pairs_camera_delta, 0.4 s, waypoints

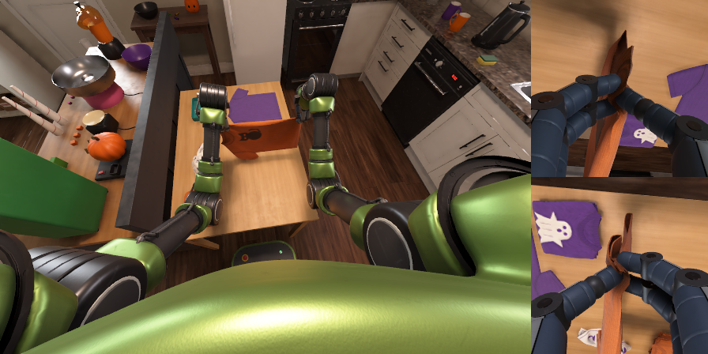R 152 -264 789, -1 37 93, 32 88 -35, 0, tips 0 -6 142, 12 6 144, -12 7 144. L -178 -220 768, -1 37 93, -28 -89 36, 0, tips 0 6 142, 12 -7 144, -12 -8 145. Base. Camera 892, 0 -44 -90

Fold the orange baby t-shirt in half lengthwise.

R: position x=+6 y=+61 z=+21 rotation rx=+0.5 ry=+0.0 rz=+0.0 thumb thumb_x=+0 thumb_y=+19 thumb_z=-12 index index_x=+0 index_y=-15 index_z=-8 middle middle_x=+0 middle_y=-17 middle_z=-9 | L: position x=+6 y=+61 z=+21 rotation rx=+0.4 ry=+0.0 rz=+0.0 thumb thumb_x=+0 thumb_y=-20 thumb_z=-12 index index_x=+0 index_y=+18 index_z=-9 middle middle_x=+0 middle_y=+18 middle_z=-9 | base forward=+0 left=+0 turn_left=+0.0
